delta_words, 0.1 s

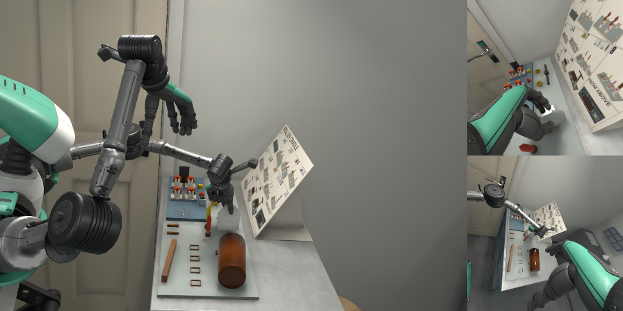R -119 343 996, 0 100 -1, 49 1 87, 96, tips 15 -12 123, 21 106 124, 4 106 125, -13 107 122, -28 104 102. L 57 696 1376, 29 95 8, 27 0 -96, 22, tips 15 -28 124, 24 -65 126, 6 -65 125, -10 -40 66, -21 -39 60. Base. Camera 1648, 4 35 93, 99 -10 0

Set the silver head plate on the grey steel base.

R right 0t500500500 L right 0 close 1t500499500i500500500m500500500r500500500l500500500
